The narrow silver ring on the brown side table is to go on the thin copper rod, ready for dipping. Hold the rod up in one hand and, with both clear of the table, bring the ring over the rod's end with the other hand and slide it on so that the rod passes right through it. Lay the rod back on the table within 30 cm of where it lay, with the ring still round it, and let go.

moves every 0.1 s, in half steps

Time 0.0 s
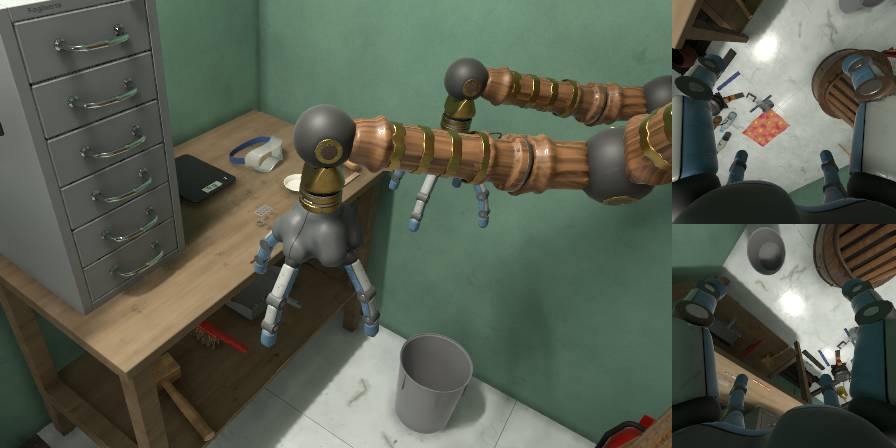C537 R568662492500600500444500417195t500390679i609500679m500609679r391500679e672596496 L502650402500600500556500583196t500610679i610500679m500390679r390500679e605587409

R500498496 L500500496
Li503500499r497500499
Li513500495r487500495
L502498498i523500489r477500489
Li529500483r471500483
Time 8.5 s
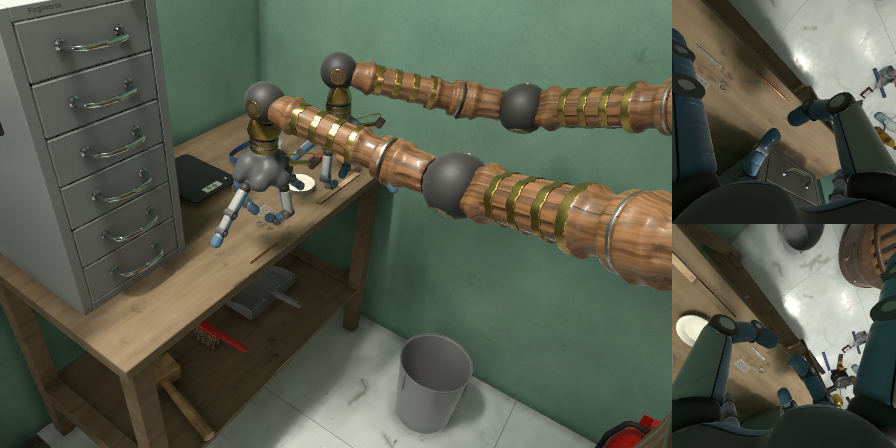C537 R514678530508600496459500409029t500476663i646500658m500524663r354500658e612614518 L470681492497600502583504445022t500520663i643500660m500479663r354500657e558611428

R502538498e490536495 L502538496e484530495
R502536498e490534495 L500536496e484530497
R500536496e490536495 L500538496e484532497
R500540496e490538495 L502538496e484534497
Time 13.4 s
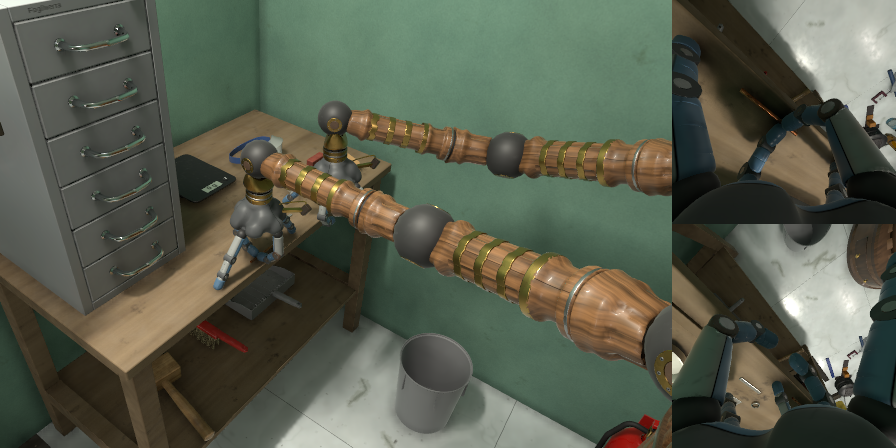C537 R514706530508600496459500409029t500476663i646500658m500524663r354500658e612644518 L467714495497600502583503444000t500510662i632500668m500491662r366500668e549635425

L501462492i492500505
L493436485504500496500i492500505r504500502
R500496496 L488418477511500493500t500497498i493500504r505500503
R491496487 L482406469515500489500r506500503
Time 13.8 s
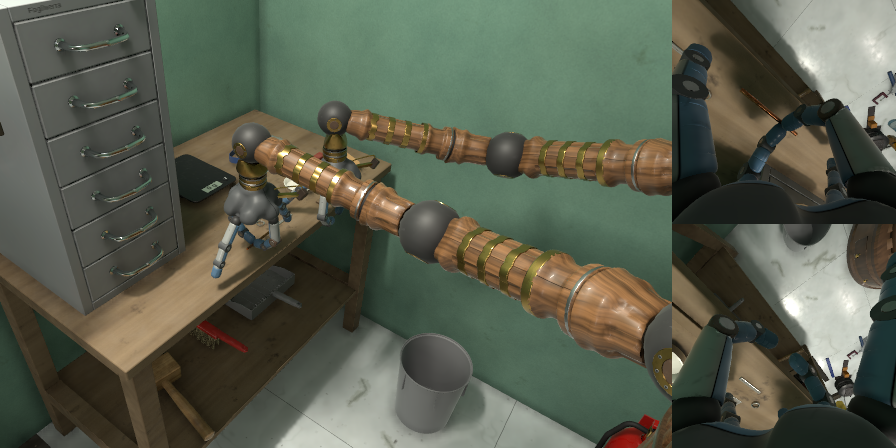C537 R514706530508600496459500409029t500476663i646500658m500524663r354500658e612644518 L465699493500600508583504444000t500510662i623500674m500491662r374500672e551634427

R478496474502498500500 L477402462515500485500
R467496463 L467402453519500481500
R457496455 L462408447524500480500e445448482
R454496450 L460418443524500480500
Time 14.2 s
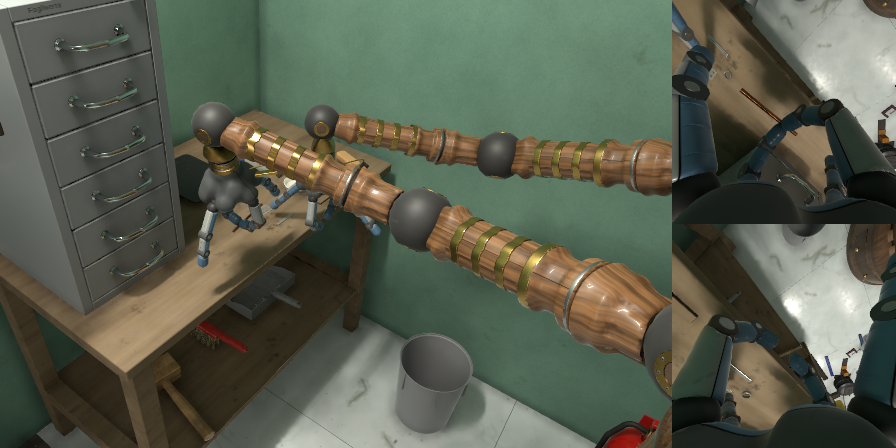C537 R505705522508600497459500409029t500476663i646500658m500524663r354500658e605642514 L459679484513596523583502444000t500509662i622500674m500491663r378500674e546628426

R457496453 L466426447524500480500
R467496463 L473444456519500483500
R478496474500500500500 L482462471513502489500
R489496485 L493480485
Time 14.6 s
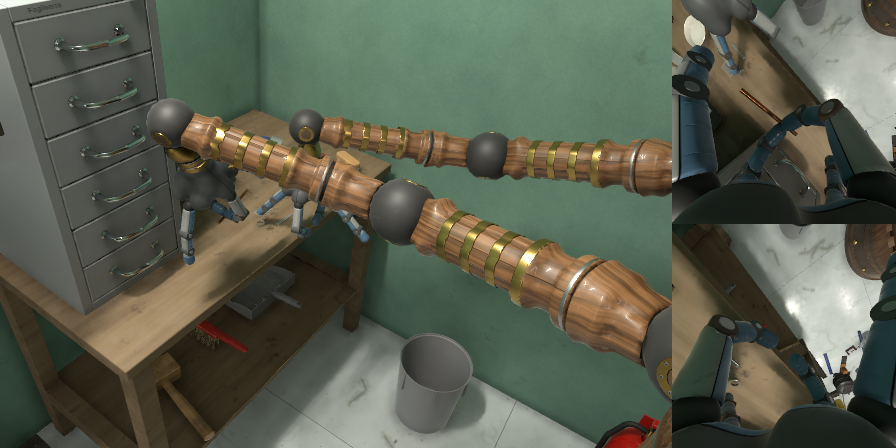C537 R498705515509600497459501409029t500476663i646500658m500524663r354500658e597639508 L453668476523591535583501444000t500509662i622500674m500491663r378500674e537621422

L500492494502500498500
hold
hold
hold
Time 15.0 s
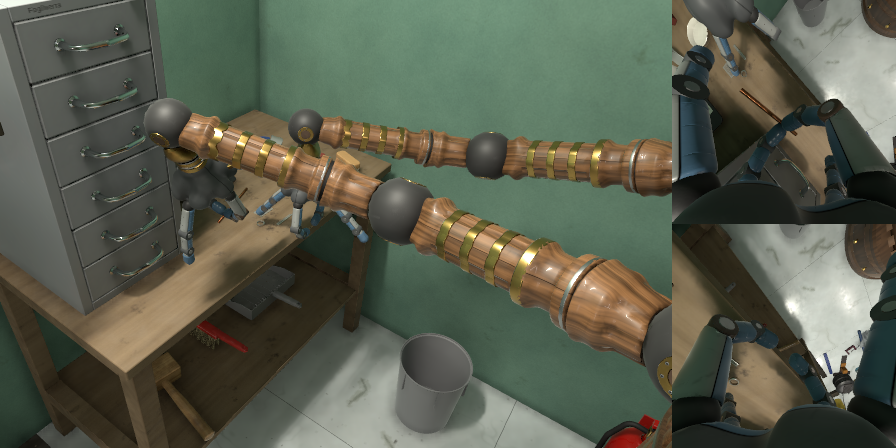C537 R498705515508600497459500409029t500476663i646500658m500524663r354500658e597639508 L453668476523591535583500444000t500509662i622500674m500491663r378500674e536620422

R502502498
R502512498
R502522500
R502526500
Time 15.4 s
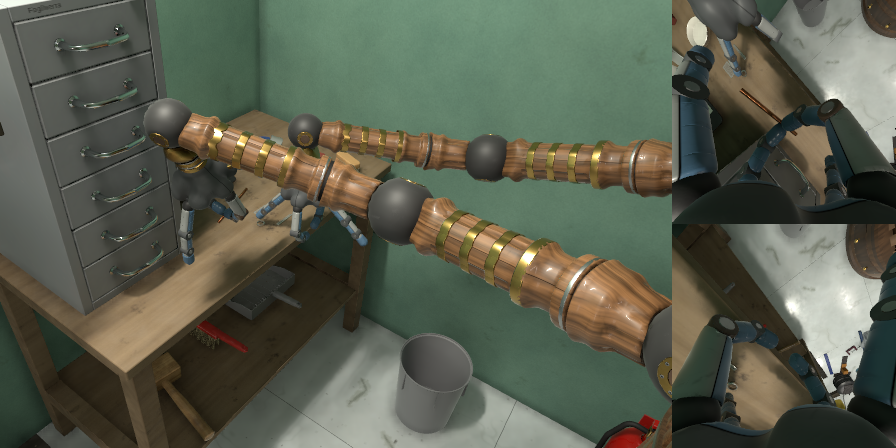C537 R498708515508600497459500409029t500476663i646500658m500524663r354500658e597640507 L453668476523591535583500444000t500509662i622500674m500491663r378500674e536620422

R502524498
R502520498 L500498496
R504516496
R515508491 L502498496
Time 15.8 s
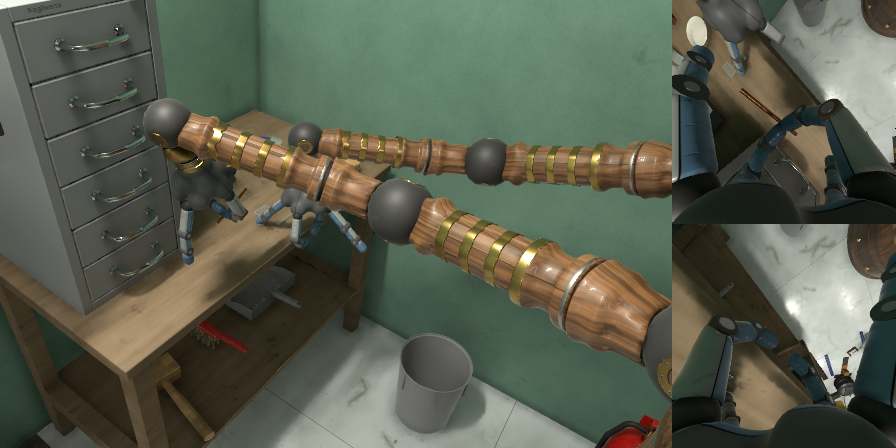C537 R498713515508600497459500409029t500476663i646500658m500524663r353500657e597642506 L453668476523591535583500444000t500509662i622500674m500491663r378500674e536620421

R525502484r500500499e517512509
R536500477e525516514
R542498473r501500501
R544498471r502500502
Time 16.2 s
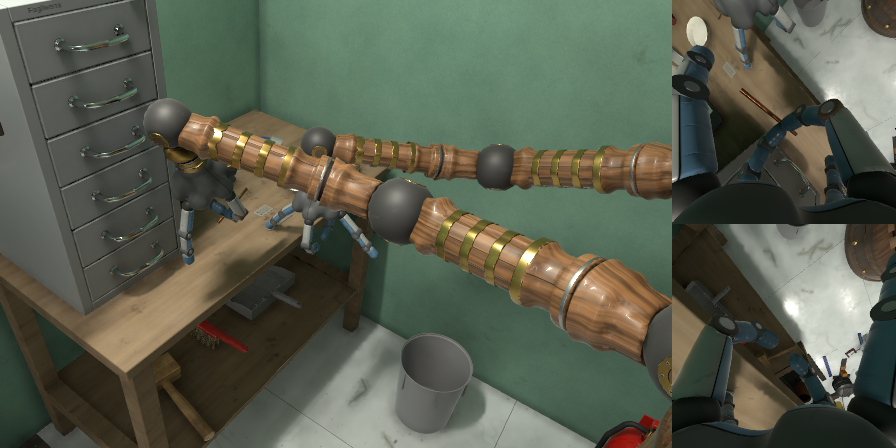C537 R505713511507600497459500409029t500476663i646500658m500524663r353500656e605648510 L453668476523591535583500444000t500509662i622500674m500491663r378500674e536620421

R542500471r501500501
R536500475r501500501
R528496480
R515484487
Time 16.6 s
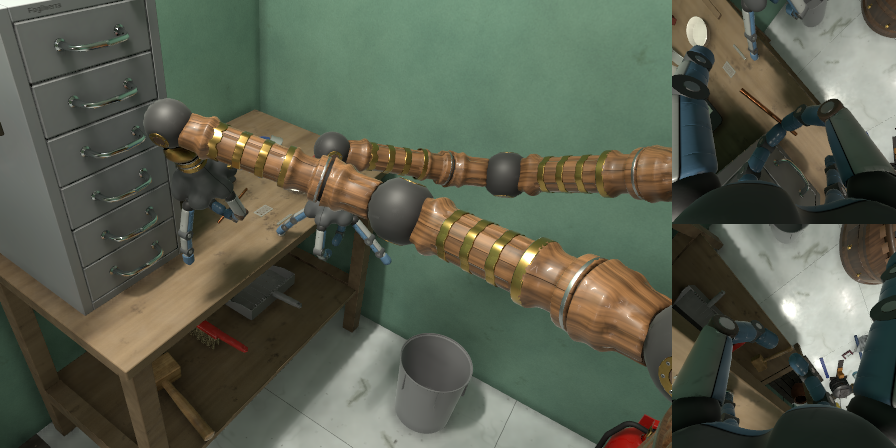C537 R513713505507600497459500409029t500476663i646500658m500524663r354500657e612653512 L453668476523591535583500444000t500509662i622500674m500491663r378500674e536620421

R502472496
R479466508500500502500
R457472517502500504500
R440484525504500504500
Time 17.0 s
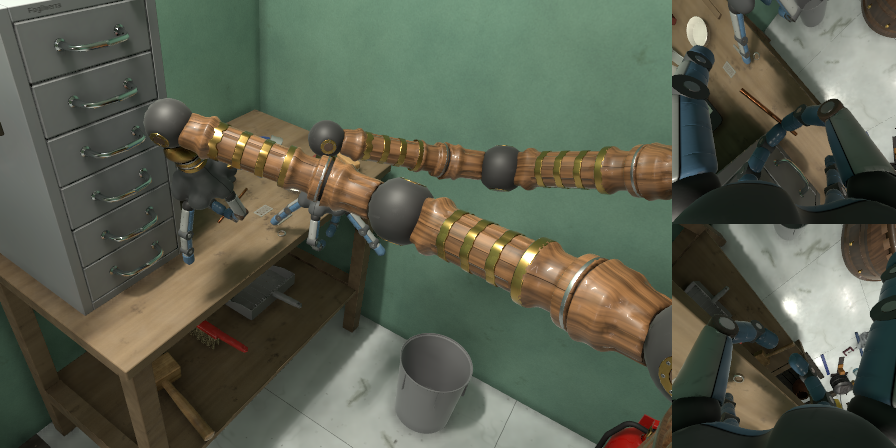C537 R507707508506600497459500409029t500476663i646500658m500524663r354500658e608649512 L453668476523591535583500444000t500509662i622500674m500491663r378500674e536620421

R430494529504500506500
R425498530503500508500
R425500530505500510500e438452465
R430500529505500510500e439450461
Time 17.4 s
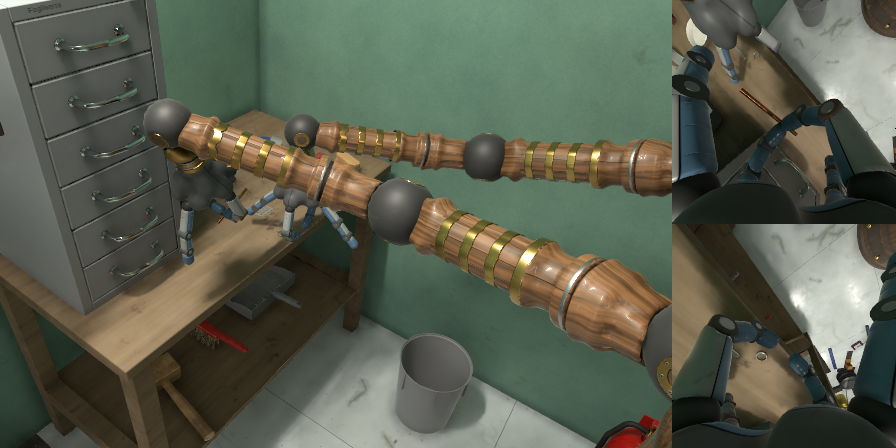C537 R490707515502600499459500409029t500476663i646500658m500524663r354500658e595639506 L453668476523591535583500444000t500509662i622500674m500491663r378500674e536620421

R438498527505500510500
R450498520 L502498498
R465498515504500506500
R483498507
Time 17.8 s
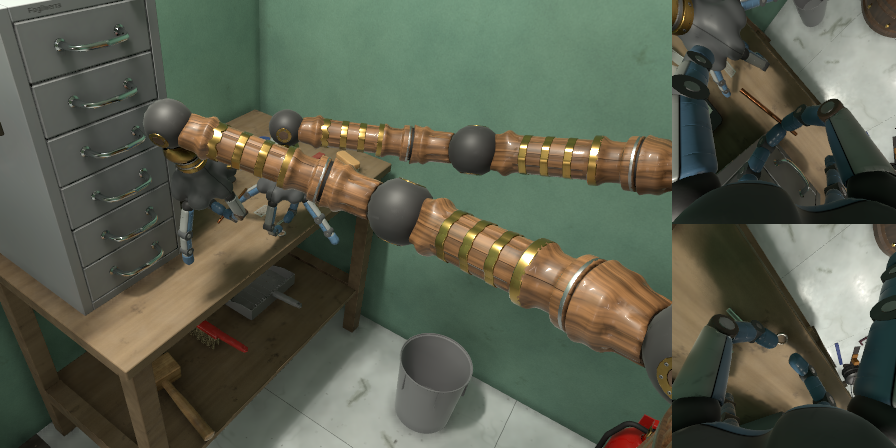C537 R480708520498600500460500409029t500476663i646500658m500524663r354500658e584631497 L453668476523591535583500444000t500509662i622500674m500491663r378500674e536620422

hold
hold
hold
hold
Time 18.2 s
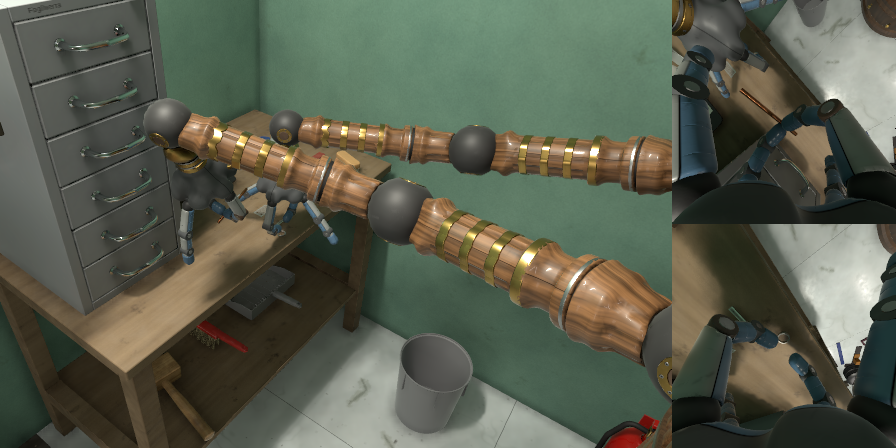C537 R480708520497600501460500409029t500476663i646500658m500524663r354500658e585631497 L453668476523591535583500444000t500509662i622500674m500491663r378500674e536620421

hold
R504498498
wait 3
R504510498
R506524500
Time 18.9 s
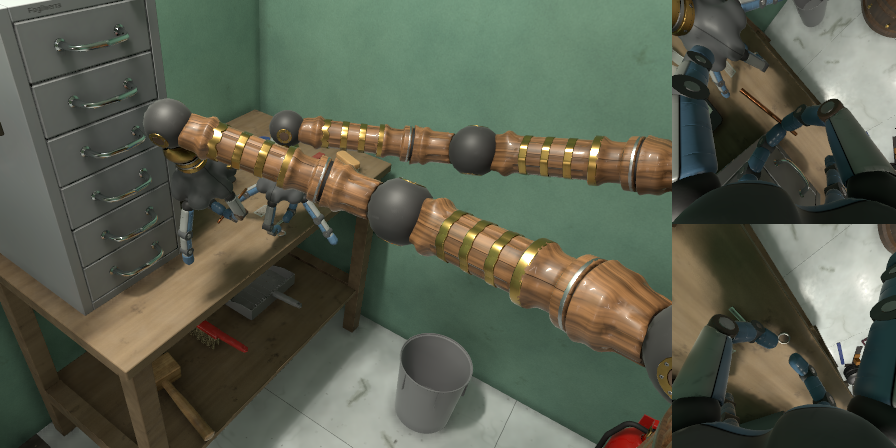C537 R480709520497600501460500409029t500476663i646500658m500524663r354500658e584631497 L453668476523591535583500444000t500509662i622500674m500491663r378500674e536620421

R506526500502502502500
R504520498
R504516498500500500500
R504512496
